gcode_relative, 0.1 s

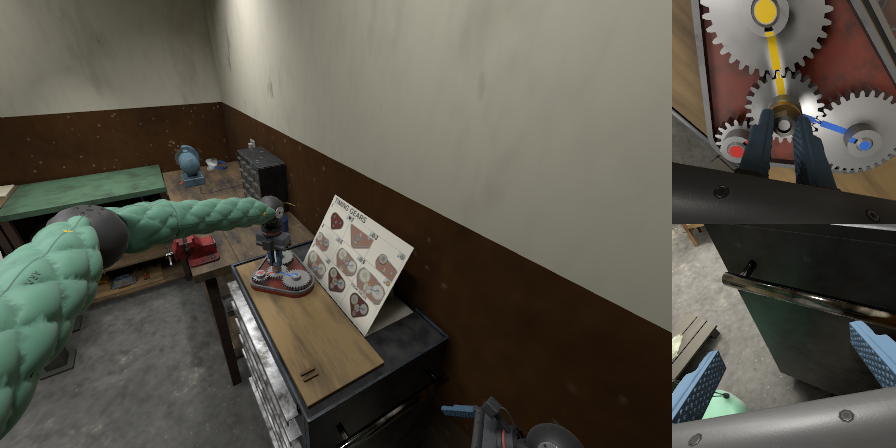R 515 -203 9, 35 74 -57, 92 -40 4, 110. L 1009 270 87, -1 0 -100, -30 -95 0, 18. Base. Camera 154 5 731, 87 5 -49, 6 -100 0

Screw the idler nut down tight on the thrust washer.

T2 G91 G1 X0.0 Y0.0 Z0.0 A0.1 B0.0 C-11.5 S0.0
